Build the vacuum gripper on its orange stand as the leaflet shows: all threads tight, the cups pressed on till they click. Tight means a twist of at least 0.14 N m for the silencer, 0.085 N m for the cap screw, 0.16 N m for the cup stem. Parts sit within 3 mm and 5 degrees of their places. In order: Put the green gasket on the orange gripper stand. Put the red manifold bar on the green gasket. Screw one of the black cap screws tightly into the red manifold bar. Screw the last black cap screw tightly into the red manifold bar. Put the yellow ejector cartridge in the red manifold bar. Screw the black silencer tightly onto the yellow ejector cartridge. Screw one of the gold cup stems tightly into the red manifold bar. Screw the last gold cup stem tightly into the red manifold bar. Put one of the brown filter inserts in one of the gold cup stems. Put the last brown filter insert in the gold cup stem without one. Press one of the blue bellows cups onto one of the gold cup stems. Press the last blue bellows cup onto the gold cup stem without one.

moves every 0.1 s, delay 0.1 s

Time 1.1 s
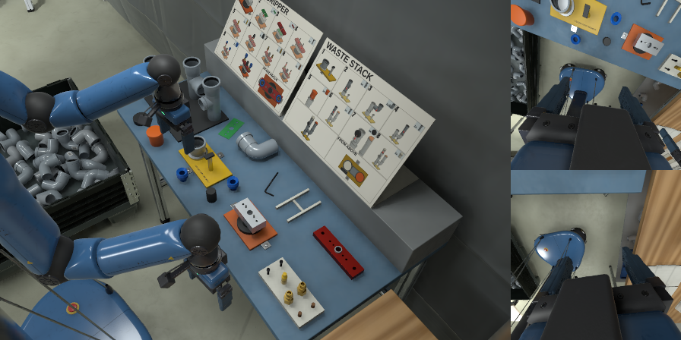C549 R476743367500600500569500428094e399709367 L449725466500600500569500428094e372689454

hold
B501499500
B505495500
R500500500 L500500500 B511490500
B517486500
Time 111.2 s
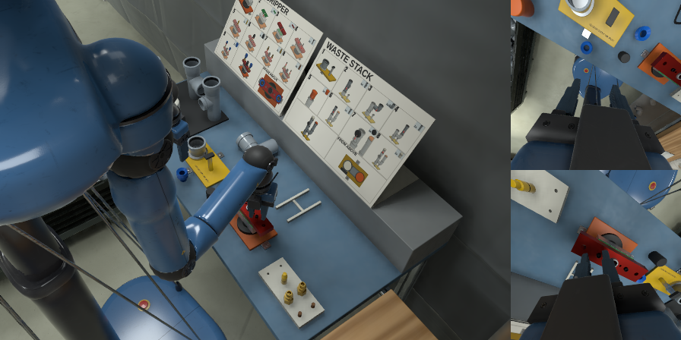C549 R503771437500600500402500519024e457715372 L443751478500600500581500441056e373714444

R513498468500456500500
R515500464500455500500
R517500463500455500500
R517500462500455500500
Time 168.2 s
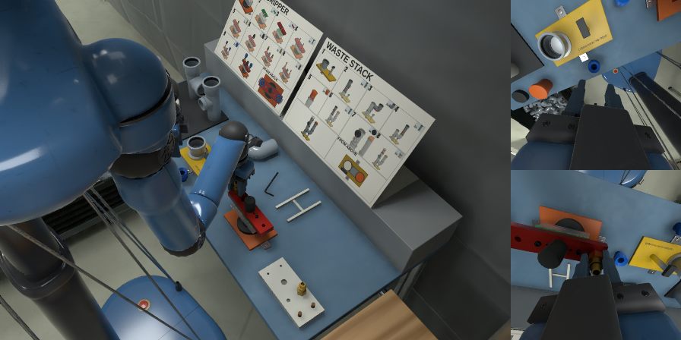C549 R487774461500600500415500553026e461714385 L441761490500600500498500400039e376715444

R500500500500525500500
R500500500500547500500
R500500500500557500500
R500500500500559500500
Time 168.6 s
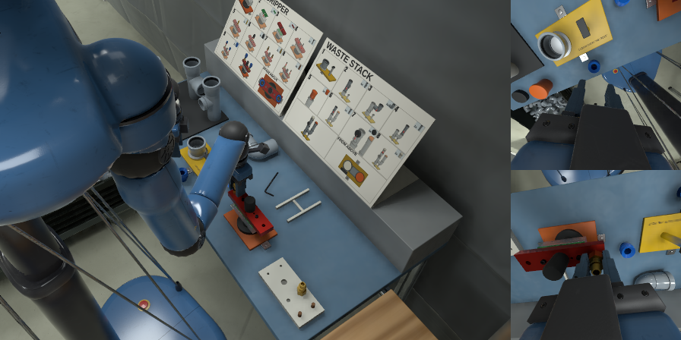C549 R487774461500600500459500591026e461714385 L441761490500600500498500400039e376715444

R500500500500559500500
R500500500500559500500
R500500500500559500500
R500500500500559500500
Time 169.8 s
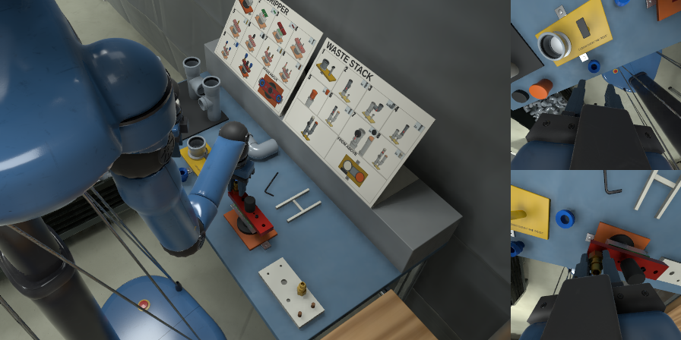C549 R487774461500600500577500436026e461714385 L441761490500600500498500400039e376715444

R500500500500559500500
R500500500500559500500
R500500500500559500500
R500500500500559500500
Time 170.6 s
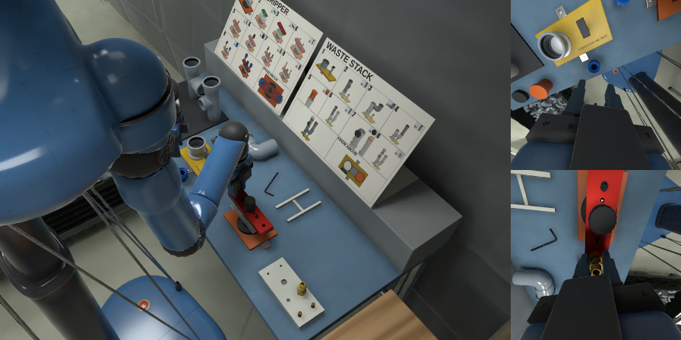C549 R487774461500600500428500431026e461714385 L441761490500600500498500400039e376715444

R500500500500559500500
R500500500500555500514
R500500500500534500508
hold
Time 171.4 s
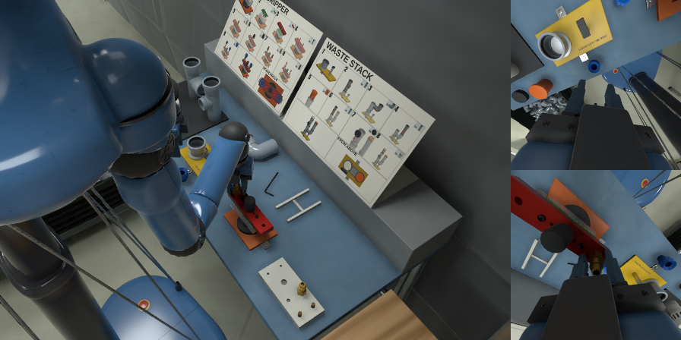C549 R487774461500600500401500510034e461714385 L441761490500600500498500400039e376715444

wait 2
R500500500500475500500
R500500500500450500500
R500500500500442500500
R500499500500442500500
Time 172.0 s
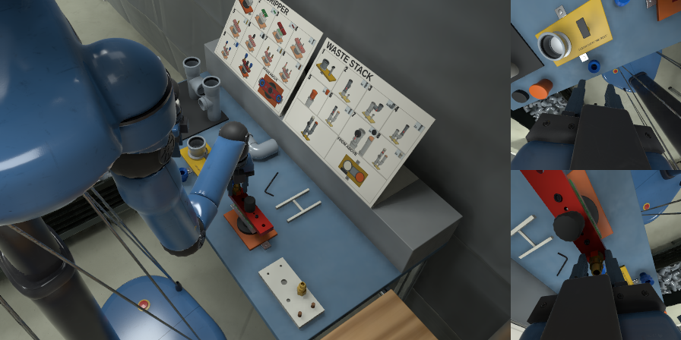C549 R487774461500600500412500453034e461714385 L441761490500600500498500400039e376715444

R500499500500441500500
R500500499500441500500
R500500499500441500500
R500500500500442500500
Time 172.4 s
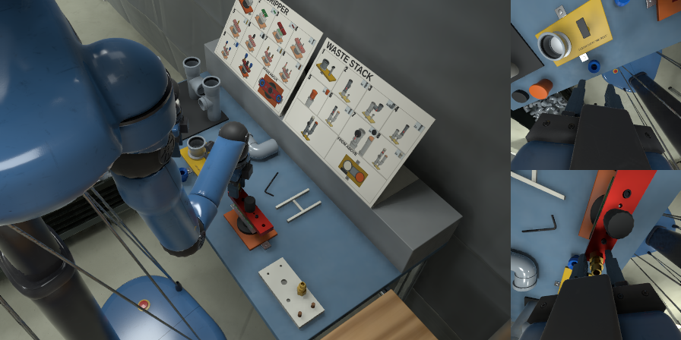C549 R487774461500600500471500404034e461714385 L441761490500600500498500400039e376715444

R500500500499442500500
R500500500499441500500
R500500500500441500500
R500499500500441500500
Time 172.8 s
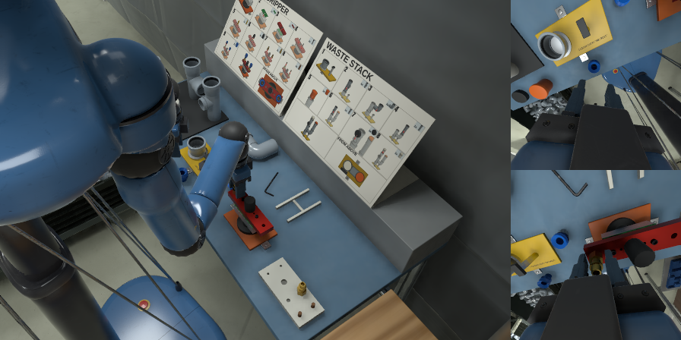C549 R487774461500600500565500424034e461714385 L441761490500600500498500400039e376715444

R500499500500441500500
R500500500500441500500
R500500500500441500500
R500500500500441500500
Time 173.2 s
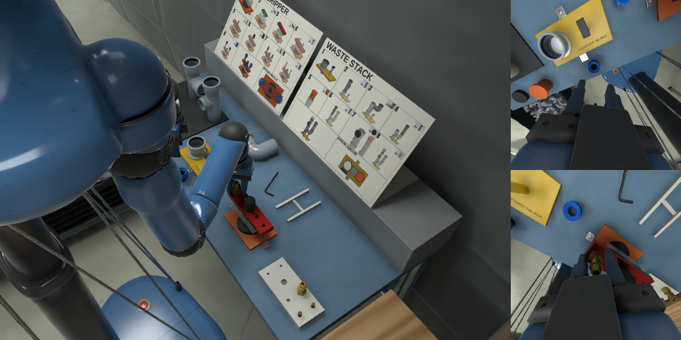C549 R487774461500600500600500504034e461714385 L441761490500600500498500400039e376715444

R500500500500442500500
R500500500500442500500
R500500500500441500500
R500499500500441500500
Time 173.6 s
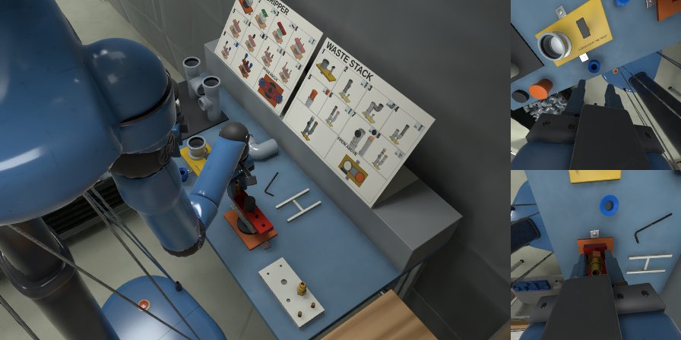C549 R487774461500600501568500573034e461714385 L441761490500600500498500400039e376715444

R499499500500441500500
R499500500500441500500
R500500500500441500500
R500500500500442500473
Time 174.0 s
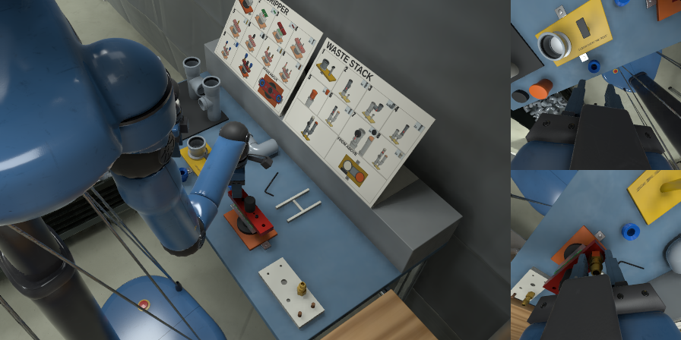C549 R487774461499600500485500599034e461714385 L441761490500600500498500400039e376715444

R500500500500442500500
R500499500500445500466
R500499500501466500500
R500499500501488500500
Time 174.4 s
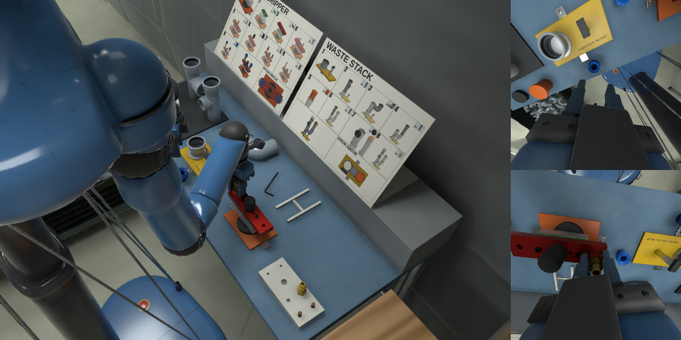C549 R487774461500600499417500556026e461713386 L441761490500600500498500400039e376715444

hold
R500499500500504500500
R500499500500526500500
R500499500500548500500
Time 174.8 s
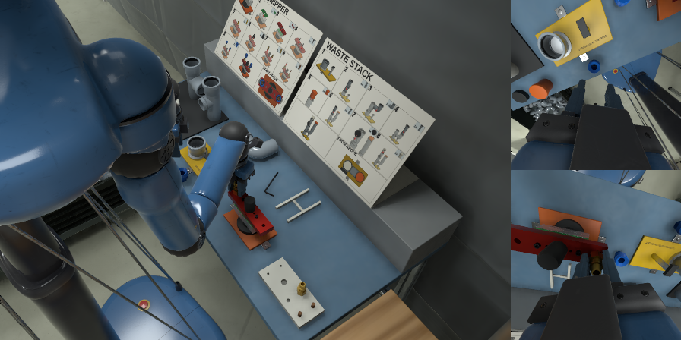C549 R487774461500600500419500559026e461714385 L441761490500600500498500400039e376715444

R500500500500557500500
R500500500500558500500
R500500500500559500500
R500500500500559500500
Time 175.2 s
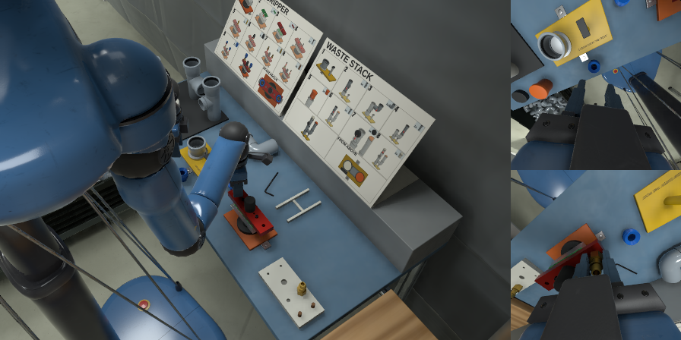C549 R487774461500600500491500600026e461714385 L441761490500600500498500400039e376715444

R500500500500559500500
R500500500500559500500
R500500500500558500500
R500500500500558500500
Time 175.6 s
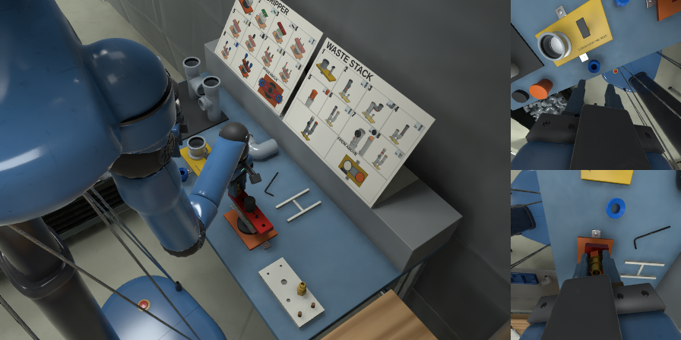C549 R487774461500600500573500569026e461714385 L441761490500600500498500400039e376715444

R500500500500559500500
R500500500500559500500
R500500500500559500500
R500500500500559500500
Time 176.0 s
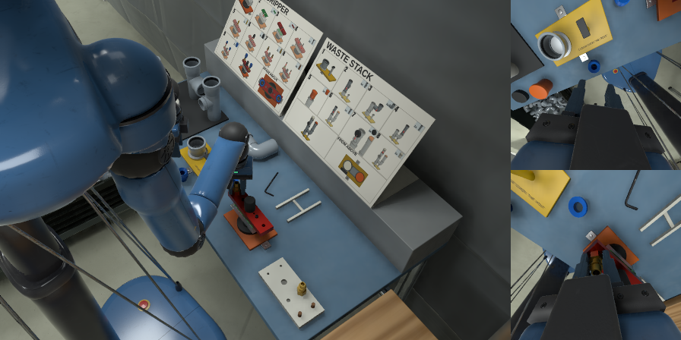C549 R487774461500600500599500487026e461714385 L441761490500600500498500400039e376715444

R500500500500559500500
R500500500500559500500
R500500500500559500500
R500500500500559500500
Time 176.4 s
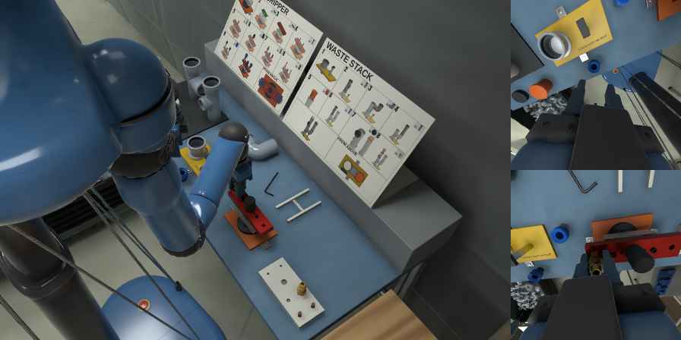C549 R487774461500600500551500414026e461714385 L441761490500600500498500400039e376715444

R500500500500559500500
R500499500500558500500
R500499500500559500500
R500499500500559500500
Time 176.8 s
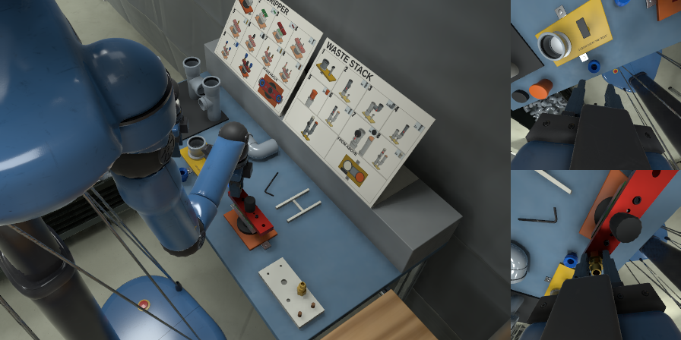C549 R487774461500600500465500406026e461714385 L441761490500600500498500400039e376715444

R500499500500559500500
R500499500500559500500
R500499500500559500500
R500499500500554500514
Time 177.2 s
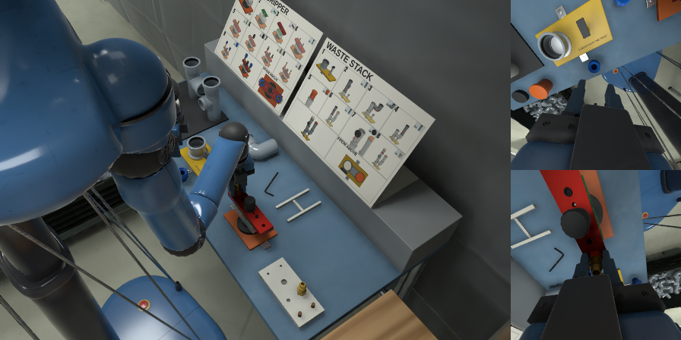C549 R487774461500600500405500469026e461714385 L441761490500600500498500400039e376715444

R500499500500534500508
R500499500500512500500
hold
hold
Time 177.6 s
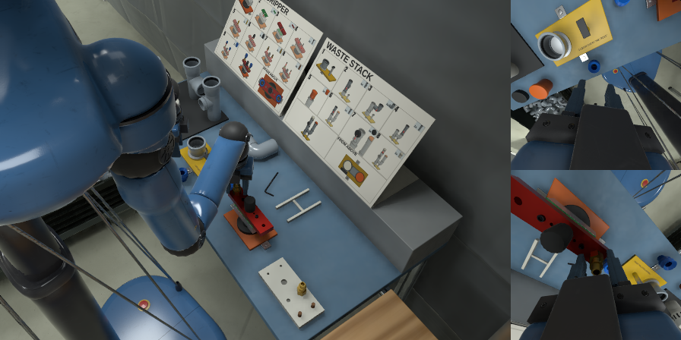C549 R487774461500600500401500510039e461713386 L441761490500600500498500400039e376715444

hold
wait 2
R500500500500475500500
R500500500500451500500
R500500500500443500500
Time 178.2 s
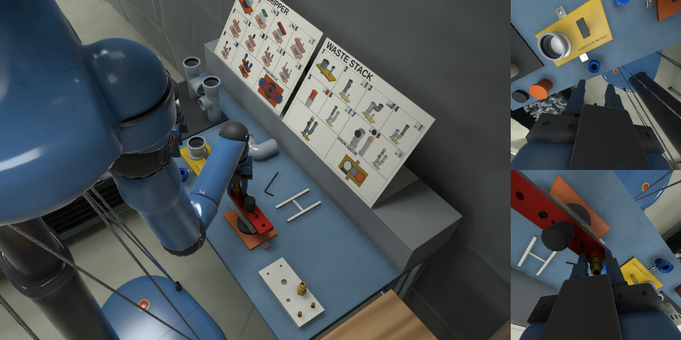C549 R487774461500600500401500484034e461713386 L441761490500600500498500400039e376715444

R500500500500442500500
R500500500500441500500
R500500499500441500500
R500500499500442500500
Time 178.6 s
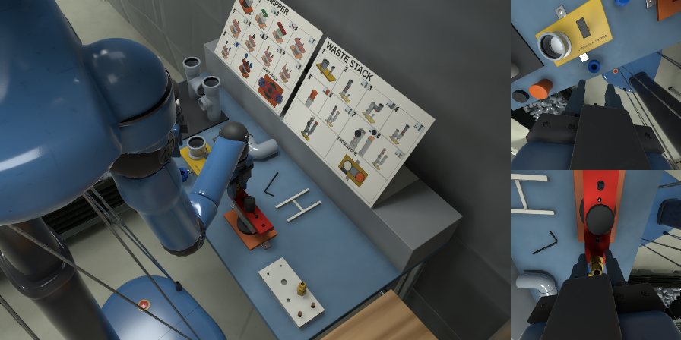C549 R487774461500600500441500420034e461713386 L441761490500600500498500400039e376715444

R500499500500442500500
R500499500500442500500
R500500500500442500500
R500500500499442500500
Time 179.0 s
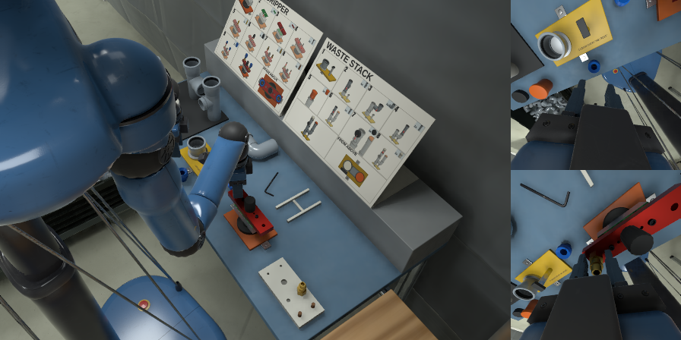C549 R487774461500600500525500403034e461714385 L441761490500600500498500400039e376715444

R500500500499441500500
R500500500500441500500
R500500500500442500473
R500499500500442500500
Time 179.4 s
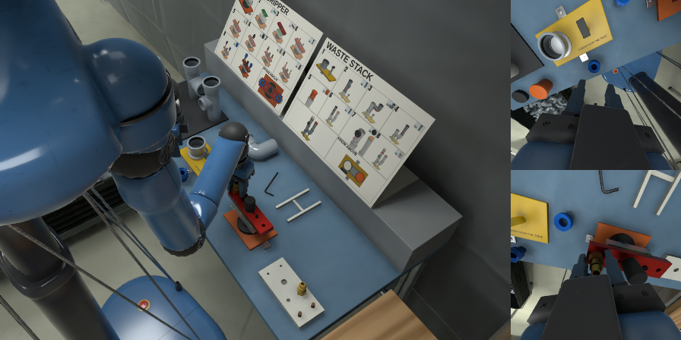C549 R487774461500600500591500459034e461714385 L441761490500600500498500400039e376715444

R500499500500446500466
R500500500500466500500
hold
hold
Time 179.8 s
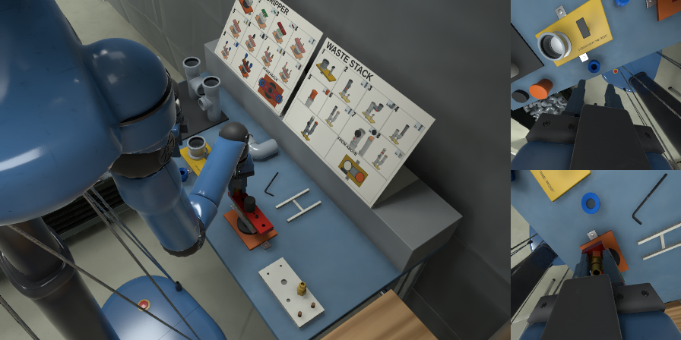C549 R487774461500600500595500530026e461714385 L441761490500600500498500400039e376715444

R500500500500504500500
R500500500500525500500
R500500500500547500500
R500500500500556500500
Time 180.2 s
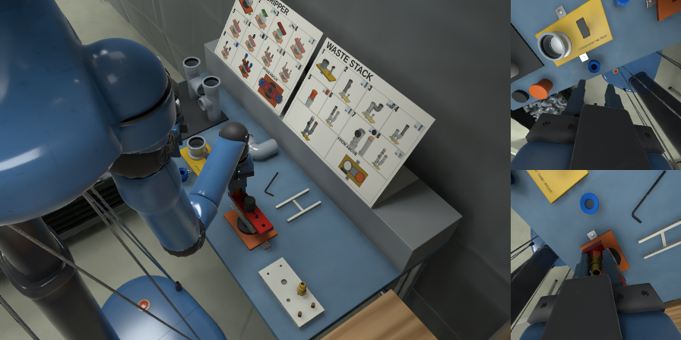C549 R487774461500600500599500515026e461714385 L441761490500600500498500400039e376715444

R500500500500558500500
R500500500500558500500
R500500500500558500500
R500500500500559500500
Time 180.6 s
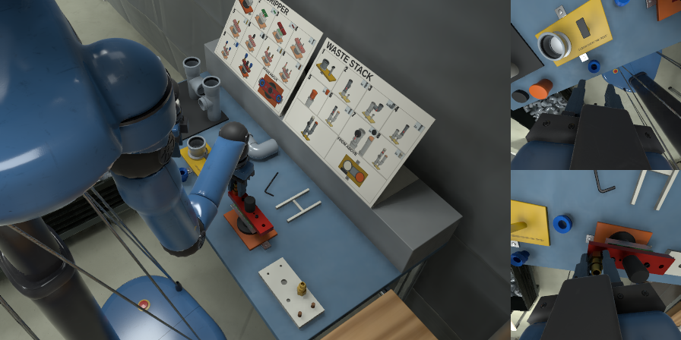C549 R487774461500600500576500434026e461714385 L441761490500600500498500400039e376715444

R500500500500559500500
R500500500500558500500
R500500500500558500500
R500500500500559500500
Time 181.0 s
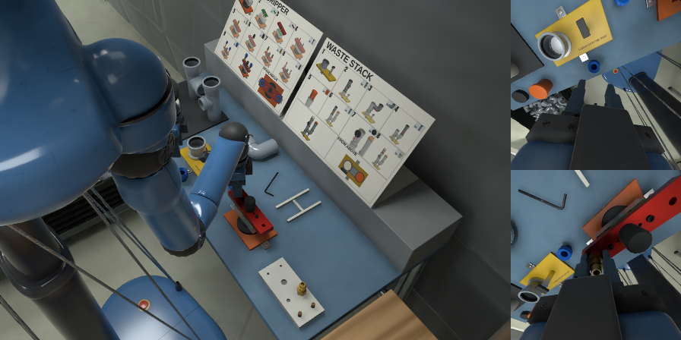C549 R487774461500600500497500400026e461714385 L441761490500600500498500400039e376715444

R500500500500559500500
R500500500500559500500
R500500500500559500500
R500500500500560500500
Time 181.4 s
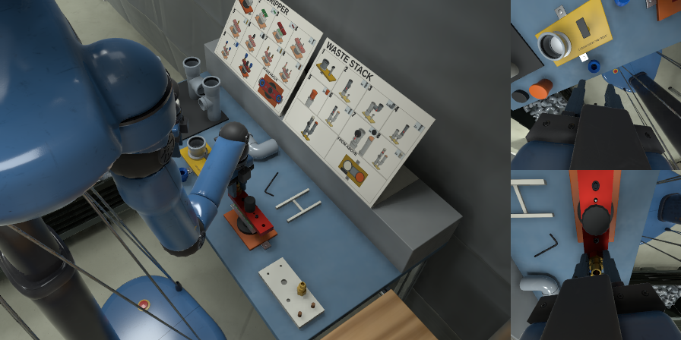C549 R487774461500600500421500439027e461714385 L441761490500600500498500400039e376715444

R500500501500556500500
R500500500500535500500
R500500500
R500500500500502500500
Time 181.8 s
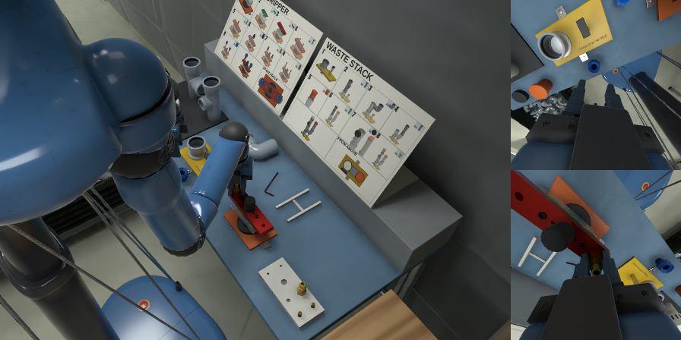C549 R487774461500600500400500508026e461714385 L441761490500600500498500400039e376715444

hold
R500500500500501500515
R500500500500501500508
hold
hold
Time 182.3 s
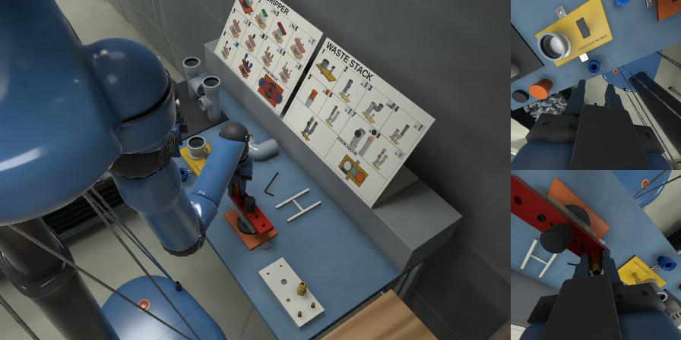C549 R487774461500600500400500509026e461714385 L441761490500600500498500400039e376715444

hold
hold
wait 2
R500493500
R500486500500500500505
